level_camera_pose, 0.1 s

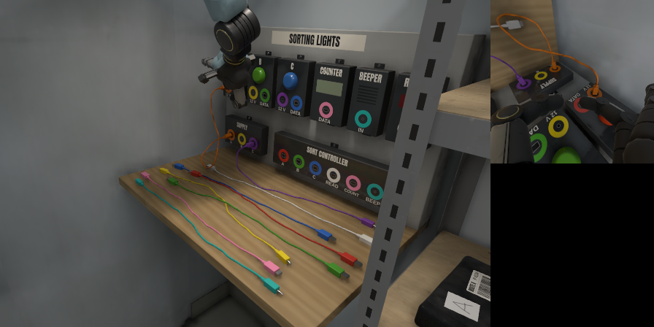R -43 200 1008, -9 66 74, -45 -69 56, 25, tips 0 -26 157, 30 125 156, 0 22 160, -30 124 158. Camera 447, 1 40 92, 100 -3 0
R489550502491566574455431556025t500500500i500500500m500500500r500500500

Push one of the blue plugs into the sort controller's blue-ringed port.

R496554490501574567459439568023t500502500r500501499
